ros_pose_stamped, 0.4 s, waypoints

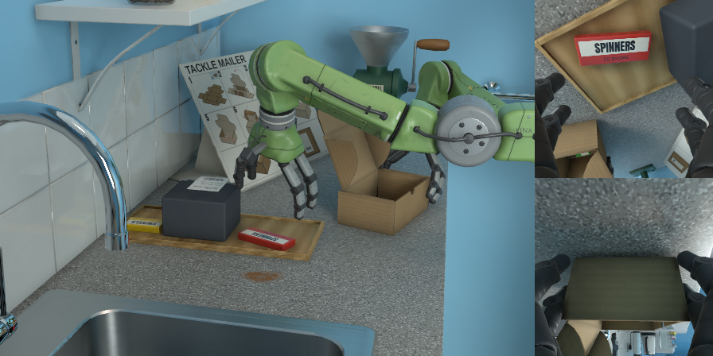R 458 -85 34, 13 54 -83, -98 18 -3, 104, tips 19 -60 147, 18 60 147, -18 62 146, -18 -62 146. L 617 229 97, 14 -31 -94, 95 -21 21, 116, tips 18 66 147, 18 -66 147, -18 -65 146, -18 66 147. Base. Camera 121 1423 532, 37 -88 -30, -92 -40 1
right_pose: {position: {x: 0.4576, y: -0.0849, z: 0.0341}, orientation: {x: -0.617, y: 0.731, z: 0.174, w: 0.233}}
right_gripper: {position: 0.1037}
right_thumb: {thumb_x: 0.0187, thumb_y: -0.0598, thumb_z: 0.1467}
right_index: {index_x: 0.0184, index_y: 0.0599, index_z: 0.1467}
right_middle: {middle_x: -0.0184, middle_y: 0.0625, middle_z: 0.1463}
right_ring: {ring_x: -0.0184, ring_y: -0.0617, ring_z: 0.1463}
left_pose: {position: {x: 0.6167, y: 0.2286, z: 0.0973}, orientation: {x: 0.777, y: 0.606, z: -0.040, w: 0.167}}
left_gripper: {position: 0.1160}
left_thumb: {thumb_x: 0.0184, thumb_y: 0.0663, thumb_z: 0.1468}
left_index: {index_x: 0.0184, index_y: -0.0657, index_z: 0.1468}
left_middle: {middle_x: -0.0184, middle_y: -0.0654, middle_z: 0.1464}
left_ring: {ring_x: -0.0184, ring_y: 0.0658, ring_z: 0.1465}
base: {forward: 0.0000, left: 0.0000, turn_left: 0.000}

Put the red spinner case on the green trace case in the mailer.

right_pose: {position: {x: 0.4577, y: -0.0848, z: 0.0342}, orientation: {x: -0.617, y: 0.731, z: 0.174, w: 0.233}}
right_gripper: {position: 0.1043}
right_index: {index_x: 0.0184, index_y: 0.0600, index_z: 0.1468}
right_middle: {middle_x: -0.0184, middle_y: 0.0183, middle_z: 0.1453}
right_ring: {ring_x: -0.0184, ring_y: -0.0178, ring_z: 0.1452}
left_pose: {position: {x: 0.6151, y: 0.2291, z: 0.0252}, orientation: {x: 0.769, y: 0.620, z: -0.123, w: 0.098}}
left_gripper: {position: 0.1162}
left_thumb: {thumb_x: 0.0183, thumb_y: 0.0655, thumb_z: 0.1463}
left_index: {index_x: 0.0184, index_y: -0.0655, index_z: 0.1465}
left_middle: {middle_x: -0.0184, middle_y: -0.0657, middle_z: 0.1463}
left_ring: {ring_x: -0.0184, ring_y: 0.0662, ring_z: 0.1464}
